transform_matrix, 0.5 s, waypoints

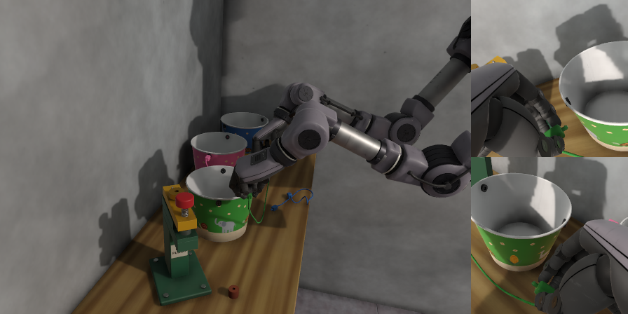R 615 -108 150, -16 36 -92, 99 12 -12, 8, tips 15 36 124, 22 60 125, 5 59 124, -12 43 56, -28 40 51. L 670 133 188, 4 -24 -97, -100 0 -4, 8, tips 15 -35 124, 21 -59 125, 5 -58 125, -12 -43 56, -28 -40 51. Base. Camera 681 914 627, 3 -91 -41, -100 -5 4
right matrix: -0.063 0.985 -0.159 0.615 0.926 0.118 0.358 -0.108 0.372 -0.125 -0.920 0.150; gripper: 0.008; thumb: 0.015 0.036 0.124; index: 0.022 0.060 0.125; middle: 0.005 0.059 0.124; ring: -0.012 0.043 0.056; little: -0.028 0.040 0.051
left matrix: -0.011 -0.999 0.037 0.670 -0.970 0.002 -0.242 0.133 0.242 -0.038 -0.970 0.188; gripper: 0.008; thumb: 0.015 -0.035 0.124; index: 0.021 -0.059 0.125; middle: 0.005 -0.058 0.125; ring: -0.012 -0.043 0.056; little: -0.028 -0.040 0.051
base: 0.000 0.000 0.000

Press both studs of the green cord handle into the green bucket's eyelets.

right matrix: -0.064 0.985 -0.158 0.615 0.926 0.117 0.358 -0.108 0.372 -0.124 -0.920 0.151; gripper: 0.000; thumb: 0.017 0.055 0.116; index: 0.021 0.050 0.121; middle: 0.005 0.049 0.120
left matrix: -0.011 -0.999 0.037 0.670 -0.969 0.001 -0.246 0.133 0.246 -0.038 -0.968 0.188; gripper: 0.000; thumb: 0.018 -0.054 0.117; index: 0.020 -0.047 0.121; middle: 0.005 -0.050 0.121
